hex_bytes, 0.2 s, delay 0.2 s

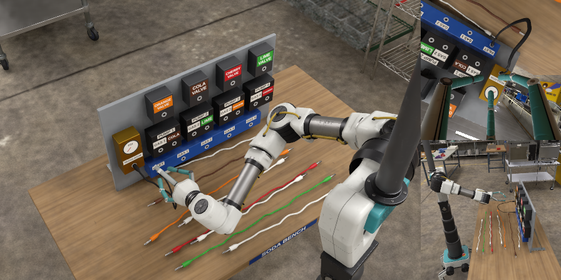R -170 1280 1063, -52 34 78, -84 -3 -55, 41, tips 0 -27 199, 23 13 199, -23 14 199. Base. Camera 1492, -1 73 69, 100 1 0

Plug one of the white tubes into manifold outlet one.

73056478888A94F963C41800800800800800800800800800800800800
